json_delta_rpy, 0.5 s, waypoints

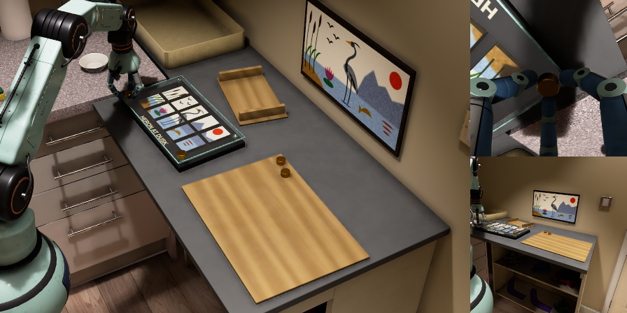R 373 510 52, 0 0 -100, -51 86 0, 29, tips 0 -22 146, 19 11 146, -19 11 146. Base. Camera 72 -1130 1171, 28 71 -64, 93 -37 0

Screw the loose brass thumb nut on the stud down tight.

{"arm": {"position": {"x": 0.1, "y": 0.2, "z": -0.3}, "rotation": {"roll": 0.0, "pitch": 0.0, "yaw": 64.7}, "thumb": {"thumb_x": 0.0, "thumb_y": -0.1, "thumb_z": 0.0}, "index": {"index_x": 0.1, "index_y": 0.1, "index_z": 0.0}, "middle": {"middle_x": -0.1, "middle_y": 0.0, "middle_z": 0.0}}, "base": {"forward": 0.1, "left": 0.2, "turn_left": 0.0}}
